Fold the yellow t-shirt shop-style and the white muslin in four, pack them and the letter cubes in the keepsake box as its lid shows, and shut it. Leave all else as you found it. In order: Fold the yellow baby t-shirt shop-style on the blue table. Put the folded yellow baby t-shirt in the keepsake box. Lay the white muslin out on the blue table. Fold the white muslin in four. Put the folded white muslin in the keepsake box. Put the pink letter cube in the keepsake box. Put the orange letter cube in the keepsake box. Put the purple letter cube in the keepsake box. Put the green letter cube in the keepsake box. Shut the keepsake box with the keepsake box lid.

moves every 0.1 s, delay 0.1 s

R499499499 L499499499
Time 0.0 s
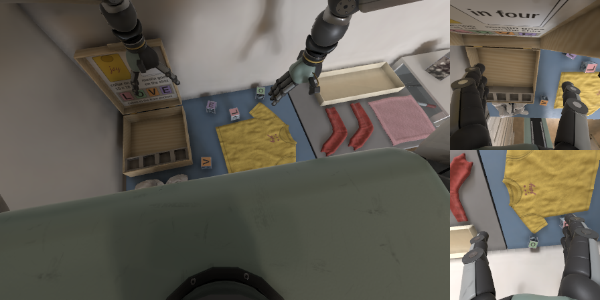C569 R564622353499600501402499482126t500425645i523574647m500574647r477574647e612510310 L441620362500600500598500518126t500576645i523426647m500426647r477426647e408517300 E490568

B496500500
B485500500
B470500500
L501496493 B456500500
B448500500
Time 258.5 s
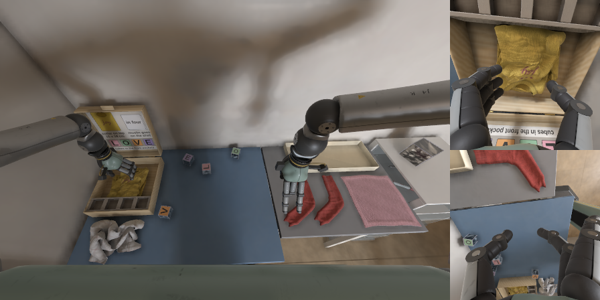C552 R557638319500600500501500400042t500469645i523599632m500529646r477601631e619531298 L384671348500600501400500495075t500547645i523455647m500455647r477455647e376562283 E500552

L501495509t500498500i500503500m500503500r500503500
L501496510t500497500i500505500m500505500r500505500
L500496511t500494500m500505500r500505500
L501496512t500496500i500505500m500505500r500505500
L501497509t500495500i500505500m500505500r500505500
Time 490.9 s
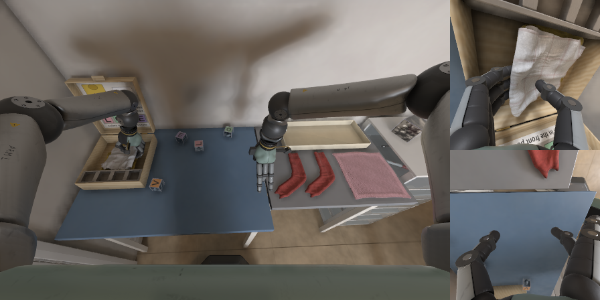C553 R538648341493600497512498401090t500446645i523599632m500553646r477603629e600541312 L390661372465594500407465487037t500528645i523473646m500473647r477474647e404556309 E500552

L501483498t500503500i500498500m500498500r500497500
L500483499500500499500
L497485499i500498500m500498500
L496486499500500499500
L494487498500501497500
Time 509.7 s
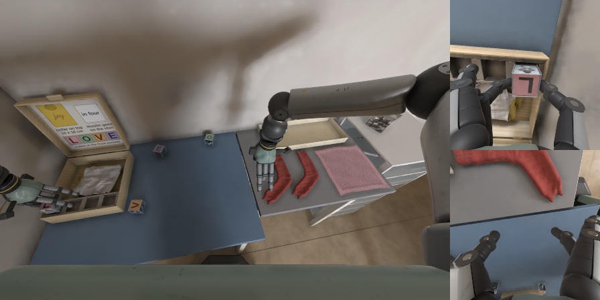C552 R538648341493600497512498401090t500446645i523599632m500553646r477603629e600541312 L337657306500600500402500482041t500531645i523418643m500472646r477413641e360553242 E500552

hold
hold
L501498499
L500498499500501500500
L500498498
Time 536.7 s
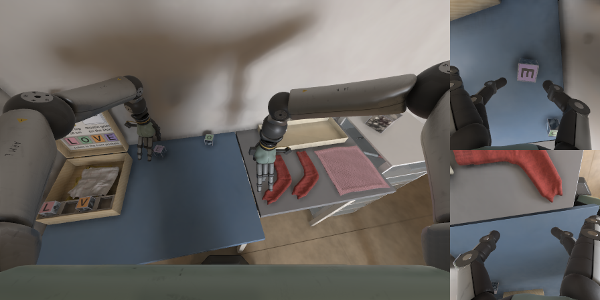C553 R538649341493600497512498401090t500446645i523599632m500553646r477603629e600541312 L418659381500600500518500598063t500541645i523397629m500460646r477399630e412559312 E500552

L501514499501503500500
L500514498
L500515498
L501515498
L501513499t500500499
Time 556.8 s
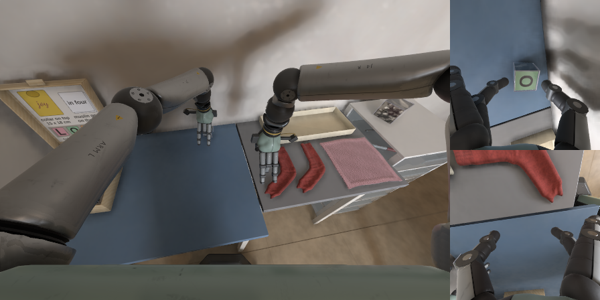C553 R537632341493600497512498401090t500446645i523599632m500553646r477603629e601531309 L482650401502598519514481597057t500538645i523398630m500464647r477400632e457558318 E500552

L499505497
L499505497
L498505497
L499504497
L499503496
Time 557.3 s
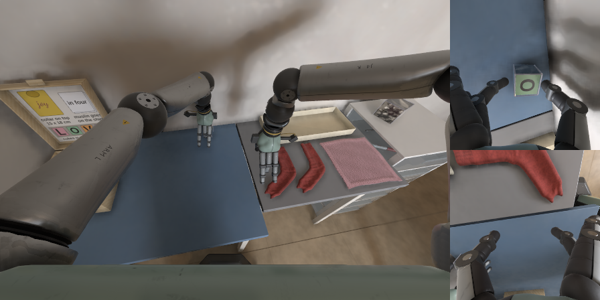C553 R537632341493600497512498401090t500446645i523599632m500553646r477603629e601531309 L482654401502598519514481597057t500538645i523398629m500464647r477400632e459561317 E500552

L499501496
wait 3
Lm500501500r500497497
hold
Lt500496499i500502502m500506499r500498498
Lt500498500i500499500m500502500r500497497
Lt500498500i500500501m500503500
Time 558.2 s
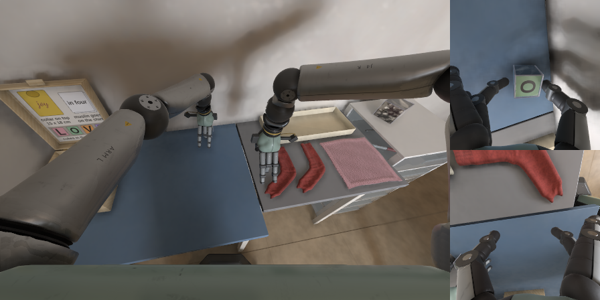C553 R537632341493600497512498401090t500446645i523599632m500553646r477603629e601531309 L482654401502598519514481597052t500536645i523398630m500467646r477401632e459562317 E500552

Li500500499m500499500
Lm500501500
Lt500496500i500499499m500504500
Lt500498500i500499500m500503500
Lt500499500i500499500m500501500
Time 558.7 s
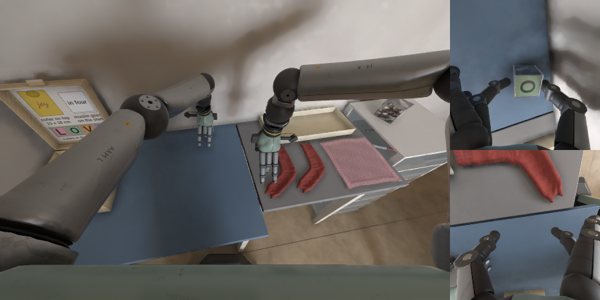C553 R537632341493600497512498401090t500446645i523599632m500553646r477603629e601531309 L482654401502598519514481597048t500534645i523397629m500469647r477401633e459562317 E500552

Lt500497500m500502500
Lt500498500i500501501m500504500
Lt500499500m500501500
Lt500498500m500502500
Lt500495499i500502502m500507498r500498498
Lt500494499i500506505m500508498r500502501
Lt500494499i500508506m500509498r500504503
Li500507506r500504503
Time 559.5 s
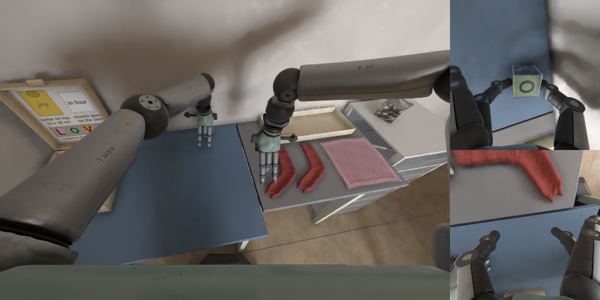C553 R537632341493600497512498401090t500446645i523599632m500553646r477603629e601531309 L482654401502598519514481597043t500532645i523401632m500472646r477405635e459562317 E500552

Li500506505
Li500507505r500500499
Li500504503r500499499
hold
hold
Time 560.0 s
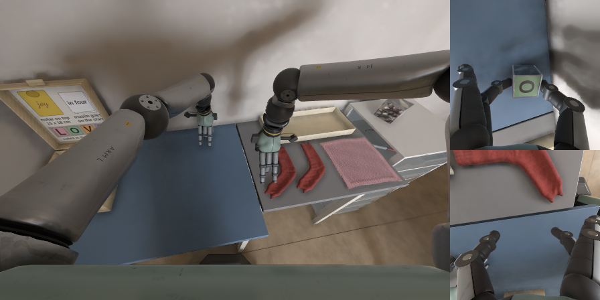C553 R537632341493600497512498401090t500446645i523599632m500553646r477603629e601531309 L482654401502598519514481597042t500532645i523412640m500472646r477412641e459562317 E500552

hold
L498483495
L497468493
L492463488500498500500
L487468479
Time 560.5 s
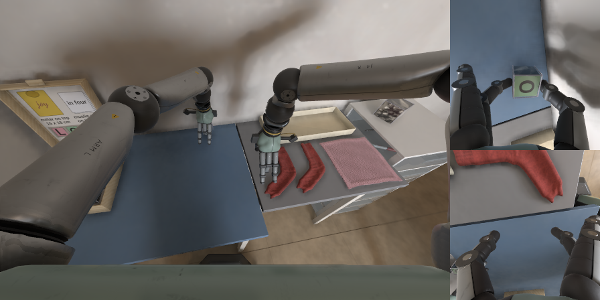C553 R537632341493600497512498401090t500446645i523599632m500553646r477603629e601531309 L482646399502598519513480597042t500532645i523410639m500472646r477413641e449553319 E500552

L481473474500498499500
L477479471500498499500
L476486473499498500500
L477491476499498500500
L476494477499498500500
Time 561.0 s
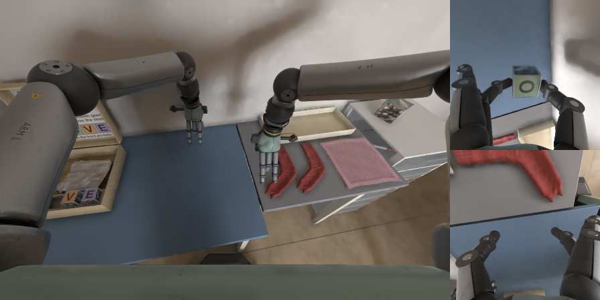C553 R537632341493600497512498401090t500446645i523599632m500553646r477603629e602531309 L471634386502598520509480598042t500532645i523410639m500472646r477413641e423544316 E500552

L474495477499498500500
L473495478500498500500
L471495478500498500500
L470496477499498500500
L469496477499497500500
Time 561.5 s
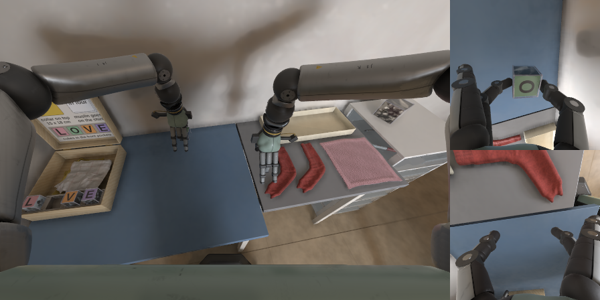C553 R537632341493600497512498401090t500446645i523599632m500553646r477603629e602531309 L454632373501598519505481598042t500532645i523410639m500472646r477413641e404542308 E500552

L468496478
L468496479500498500500
L467497478500498500500
L467497479500498500500
L465497478500498500500
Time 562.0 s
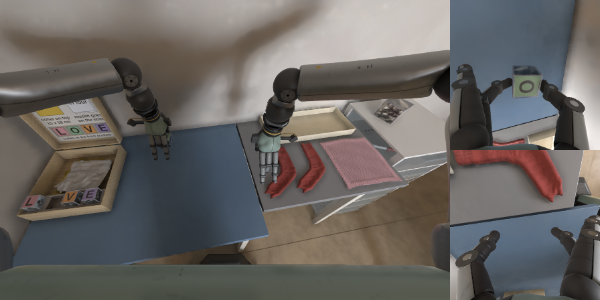C553 R537632341493600497512498401090t500446645i523599632m500553646r477603629e602531309 L438630363500598520501480598042t500532645i523410639m500472646r477413641e387542296 E500552

L466497479500498500500
L466497479499498500500e477499475
L466497478499497500500e479497474
L466498478
L466498478500498501500
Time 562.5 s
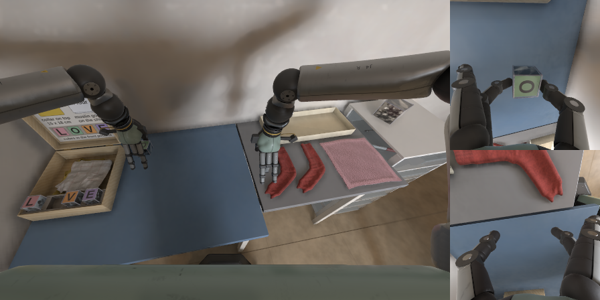C552 R538632341493600497512498401090t500446645i523599632m500553646r477603629e602531309 L419629352500598519496481598042t500532645i523410639m500472646r477413641e374542280 E500552

L467498479500498501500
L468499479500498500500
L468499479500498500500
L467498479500498500500
L469498479500498500500
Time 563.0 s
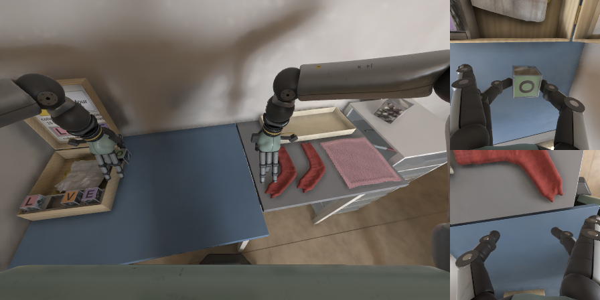C552 R538631341493600497512498401090t500446645i523599632m500553646r477603629e602531309 L401629340499598519493481598042t500532645i523410639m500472646r477413641e364545263 E500552

L468499479500498500500
L468499479
L468498480500498501500
L468498480
L468499480500498500500
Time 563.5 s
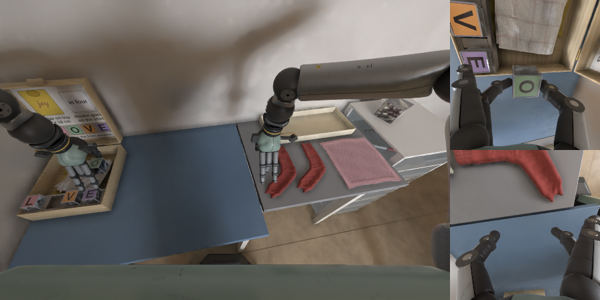C552 R538631341493600497512498401090t500446645i523599632m500553646r477603629e602531310 L383629330498598519490480598042t500532645i523410639m500472646r477413641e360549246 E500552

L468499479
L469499479500498500500
L469499479
L470499478500499501500
L472499477500499501500
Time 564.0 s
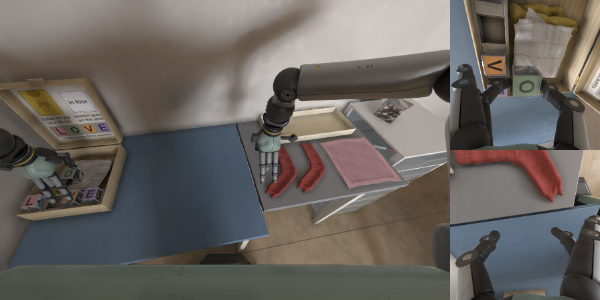C552 R538631341493600497512498401090t500446645i523599632m500553646r477603629e602531310 L363629318498598519487480597042t500532645i523410639m500472646r477413641e359552231 E500552

L473500475
L474503473500499500500
L477505473e502499478
L487502483e501495488
L496500494
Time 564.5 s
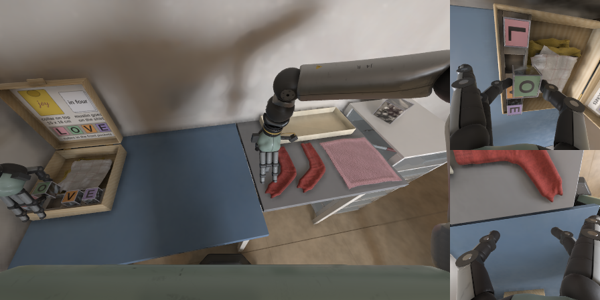C552 R538632341493600497512498401090t500446645i523599632m500553646r477603629e602532310 L351631306497598519485481597042t500532645i523410639m500472646r477413641e360554219 E500552

L501499499
hold
hold
L501502498
L501506498
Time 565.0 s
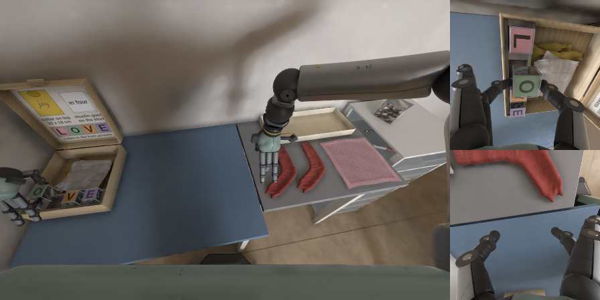C552 R538632341493600497512498401090t500446645i523599632m500553646r477603629e602532310 L350631305497598519486480597042t500532645i523410639m500472646r477413641e360553219 E500552

L501508498499499500500
L501507498e499494503
L501507498e501496501
L502508497
L501507498
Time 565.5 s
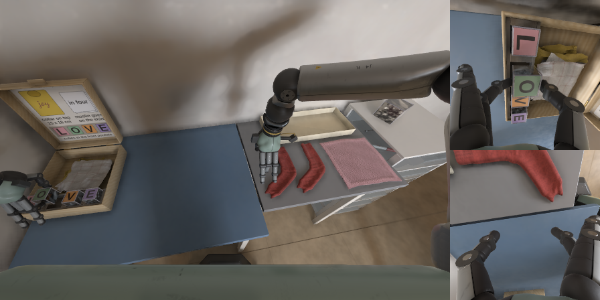C552 R538632341493600497512498401090t500446645i523599632m500553646r477603629e602532310 L350637304497598518485481597042t500532645i523410639m500472646r477413641e360552219 E500552

L501506497
L501503498
hold
L501499499
hold
L501499499
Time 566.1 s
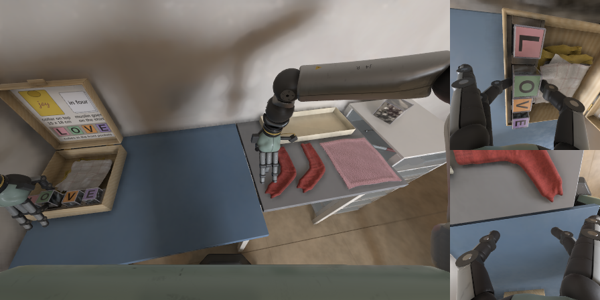C552 R538632341493600497512498401090t500446645i523599632m500553646r477603629e602532310 L350639304497598518485481597042t500532645i523410639m500472646r477413641e360552219 E500552

hold
L502500500
L502501500
L502502499
L501502499
L501502499
L501502499
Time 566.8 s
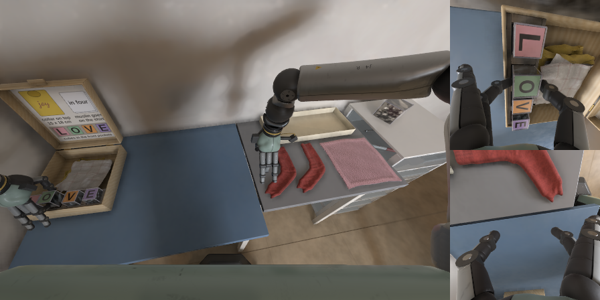C552 R538632341493600497512498401090t500446645i523599632m500553646r477603629e602532310 L351641304497598518485481597042t500532645i523410639m500472646r477413641e360552220 E500552

L501502499
L501502499
L501502499
L501502499
L501502499
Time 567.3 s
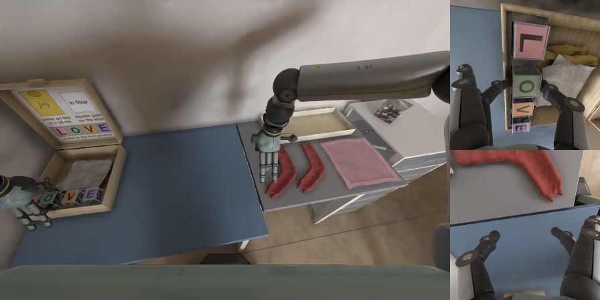C552 R538632341493600497512498401090t500446645i523599632m500553646r477603629e602532310 L351643304497598518485481597042t500532645i523410639m500472646r477413641e360552220 E500552

L501502499
L501502499
L501498499
hold
hold
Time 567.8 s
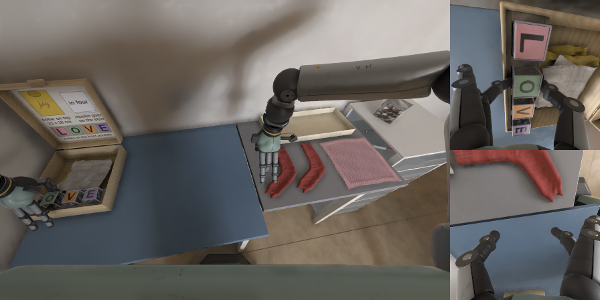C552 R538632341493600497512498401090t500446645i523599632m500553646r477603629e602532310 L351643304497598518485482597042t500532645i523410639m500472646r477413641e360552220 E500552

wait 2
L501499499
Lt500495499m500505499r500497498
Lt500498500m500502500r500499499
L501498499t500501500m500499500r500499500
hold
L501498498
L501497498
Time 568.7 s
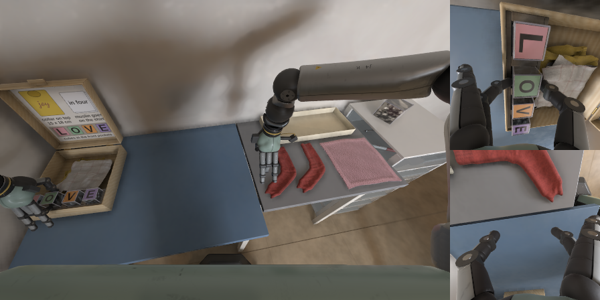C552 R538632341493600497512498401090t500446645i523599632m500553646r477603629e602532310 L351643304497598518485481597045t500533645i523410639m500471646r477413641e360552220 E500552

L501497499t500501500m500498500r500500501
L501496500t500505500i500498499m500493500r500499500
L501496500t500506500i500494495m500493500r500492494
L501497499t500504500i500491493r500489492
Lr500489491
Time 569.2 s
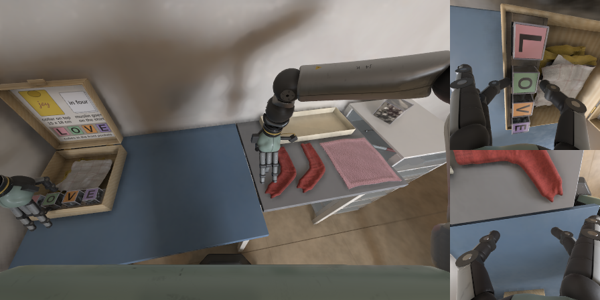C552 R538632341493600497512498401090t500446645i523599632m500553646r477603629e602532310 L351642304497598518485481597055t500537645i523405636m500465646r477407637e360552220 E500552

Li500493494r500492493
Li500496496r500495495
L501497499t500501500i500497497r500496497
L501490499
L501483499
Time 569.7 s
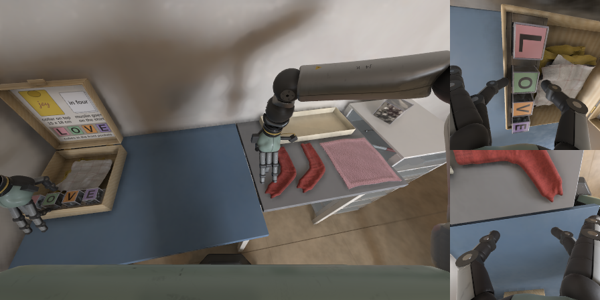C552 R538632341493600497512498401090t500446645i523599632m500553646r477603629e602532310 L351641304497598518485482597057t500538645i523399630m500464646r477398629e360552220 E500552

L502481499500499500500i500499499
L503482500
L505483503
L509485505
Re498500501 L513486507e499493509
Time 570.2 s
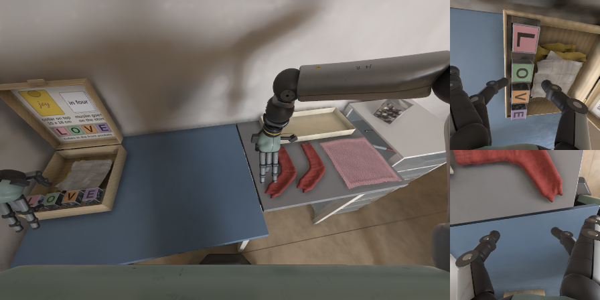C552 R538632341493600497512498401090t500446645i523599632m500553646r477603629e602532310 L352632305497598519484481597057t500538645i523398629m500464646r477397629e360552220 E500552

L514487508e499492510
L510492505e499496508
hold
hold
hold
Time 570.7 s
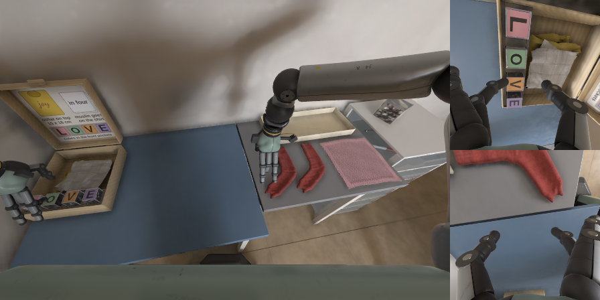C552 R538632341493600497512498401090t500446645i523599632m500553646r477603629e602532310 L356628308497598518484482597057t500538645i523398629m500464646r477397629e359549222 E500552

hold
hold
L501499499t500506502i500504504m500494502r500504503
Lt500518504i500513510m500483503r500513510
Lt500527503i500522515m500470502r500518513
Lt500529499i500522513m500470499r500522513
